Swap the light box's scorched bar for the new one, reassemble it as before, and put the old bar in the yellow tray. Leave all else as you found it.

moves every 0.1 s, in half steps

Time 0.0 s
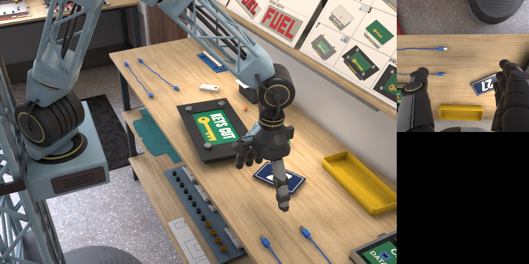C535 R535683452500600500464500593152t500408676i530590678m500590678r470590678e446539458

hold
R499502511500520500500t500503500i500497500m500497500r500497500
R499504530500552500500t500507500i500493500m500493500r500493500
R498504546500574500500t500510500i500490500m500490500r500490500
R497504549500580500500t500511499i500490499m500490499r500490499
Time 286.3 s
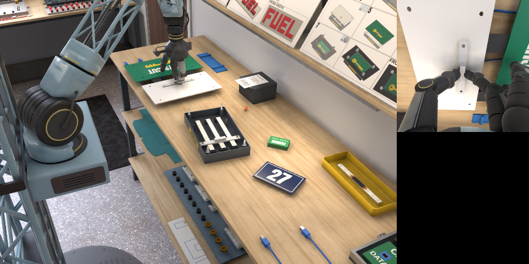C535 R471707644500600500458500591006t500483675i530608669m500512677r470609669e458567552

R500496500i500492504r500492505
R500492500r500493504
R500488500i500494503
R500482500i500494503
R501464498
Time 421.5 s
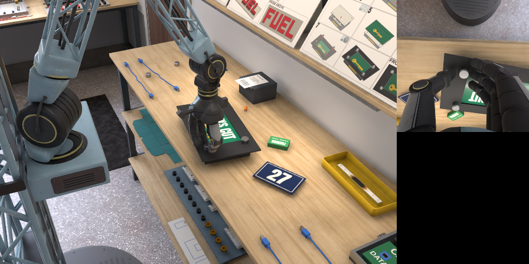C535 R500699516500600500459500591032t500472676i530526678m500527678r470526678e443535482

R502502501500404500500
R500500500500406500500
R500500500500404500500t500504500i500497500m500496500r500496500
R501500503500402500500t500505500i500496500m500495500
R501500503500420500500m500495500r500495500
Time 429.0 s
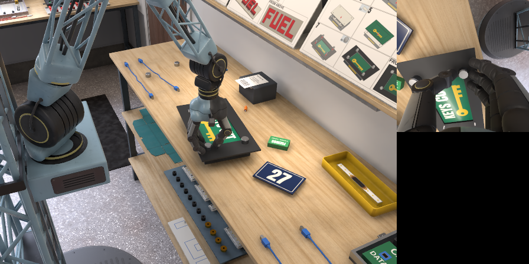C535 R500699516500600500400500496025t500476676i530521678m500524679r470521678e447538470

Rt500503499i500499500m500496499r500499500
Rt500506498i500498499m500493499r500498499
Rt500510496i500495498m500492498r500495499
R500500500500512500500t500508497r500496499
R500500500500550500500t500508497i500496499m500491497r500496499
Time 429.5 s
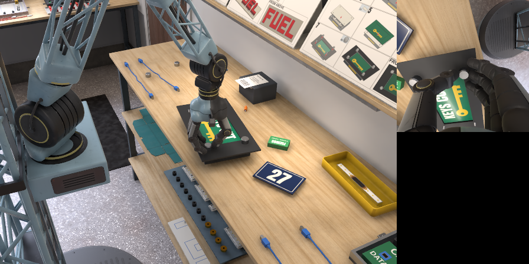C535 R500699516500600500400500499021t500480674i530517676m500524678r470517677e447538471

R498500499500586500500
R498500499500598500500t500508497i500498500m500489497r500498499
R498500499500596500500
R498500499500596500500i500499500r500498500
R500500500500596500500i500499500
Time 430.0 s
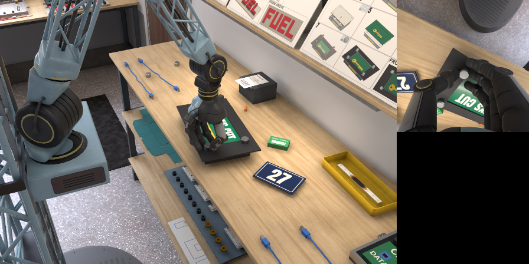C535 R500699516500600500428500569020t500480674i530515676m500524678r470514676e444535480

R499500502500596500500
R499500502500596500500t500508498i500499500
R499500502500596500500m500489497
R499500502500594500500
R500500500500594500500
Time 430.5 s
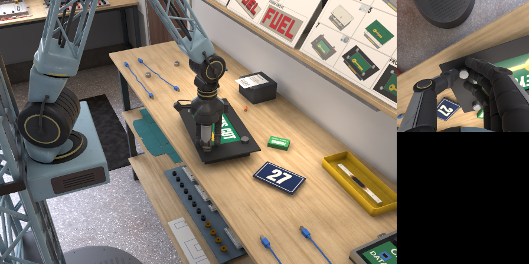C535 R499699516500600500511500599020t500480675i530514676m500523679r470513676e441534488

R502502501500596500500
R501502503500596500500t500507498
R501500503500594500500t500506498i500501500m500490497r500501500
R501502503500594500500
R502502501500592500500t500505499i500501501m500491498
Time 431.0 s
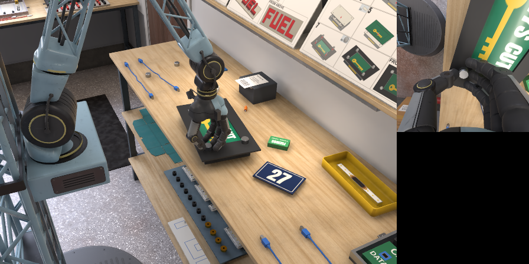C535 R499699517500600500589500546020t500480675i530514676m500523679r470513676e438533495

R502502501500594500500i500501501r500501501
R502502501500596500500
R502502501500596500500m500492498
R502502501500594500500t500504498i500501500m500493498r500501500
R502502501500594500500t500503499i500502500m500494498r500502500
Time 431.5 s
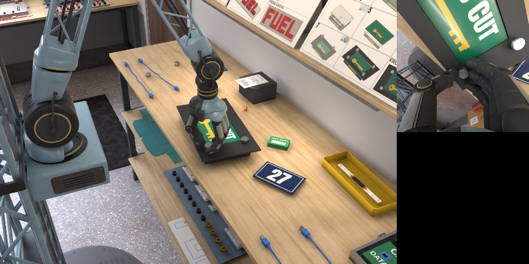C535 R499699517500600500591500459021t500479676i530515677m500523679r470515677e437533501

R502502501500596500500t500502499
R500502500500596500500
R500502500500596500500t500505498i500499500m500493498r500499500
R502502501500596500500t500508498i500498500m500492498r500498500
R502502501499596502500t500508497i500497499m500491497r500497499
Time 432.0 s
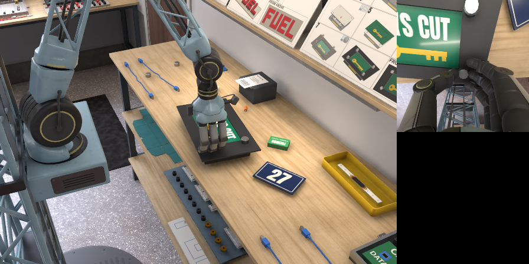C535 R500699517500600500523500403021t500479675i530516677m500523679r470516677e435534508

R503502499499596502500
R501502498500594500500t500506498i500499500r500499500
R501502498498594499500t500505498r500501500
R501502498498580499500t500504499i500501501
R500502500500544500500m500492498
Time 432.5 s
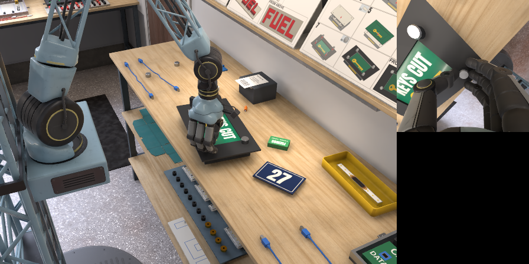C535 R500699517500600500441500419020t500480675i530515677m500523679r470514677e433535516

hold
Rm500491498
Rt500504499
Rt500502500m500494499
R500502500500494500500t500501500m500499500
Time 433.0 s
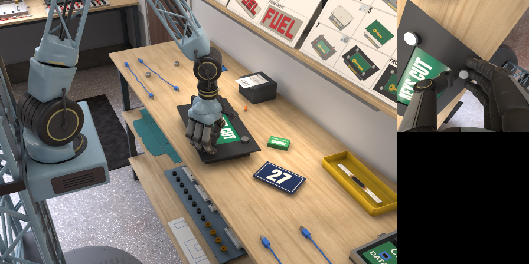C535 R500699517500600500436500423021t500479675i530515677m500523679r470515677e433535517

R500502500500486500500t500499500m500501500
R500502500500474500500i500501500r500501500
R500502500500456500500t500499500i500502500m500501500r500502500
R499500502500430500500t500499500i500503500
R498500499500412500500t500496499i500505500m500504499r500505500
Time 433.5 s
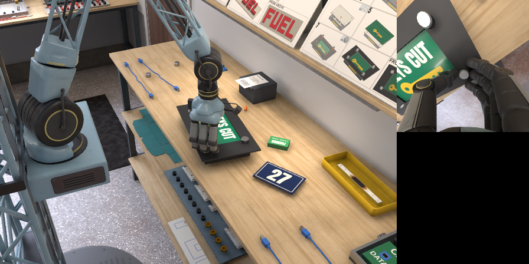C535 R500699517500600500475500403025t500478676i530517677m500526679r470516677e434535514

R498500499500404500500t500493500i500508501m500504499r500508501
R498500499500404500500i500508501m500503499r500508501
R500498500500404500500t500496500m500500499r500506501
R498498499500404500500t500499500m500498499
R498500499500404500500m500498500
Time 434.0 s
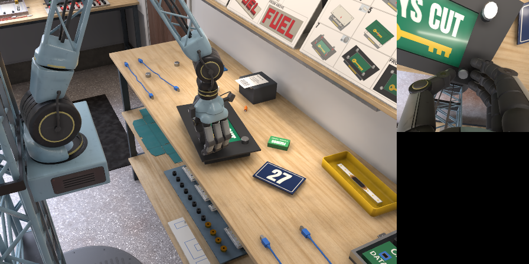C535 R500699517500600500562500421033t500472675i530525678m500528678r470525678e436534506

R498500499500406500500m500498500
R498500499500408500500
R498500499500408500500
R498500499500408500500
R499498497500408500500
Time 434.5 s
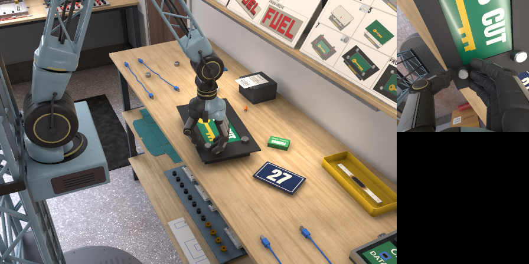C535 R499699517500600499600500498031t500472676i530525678m500526678r470525678e437534500

R501498498500408500500e509500467
R501500498500408500500
R501502498500408500500
R498500499500408500500
R501500498500408500500
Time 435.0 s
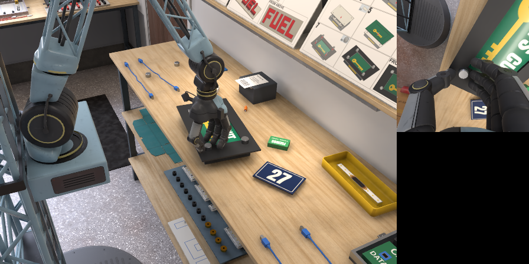C535 R499699516501600500565500576031t500472676i530525678m500526678r470525678e439534492

R501500498499406502500
R501500498499406502500
R501498498500404500500
R503498499500404500500
R503500499500404500500
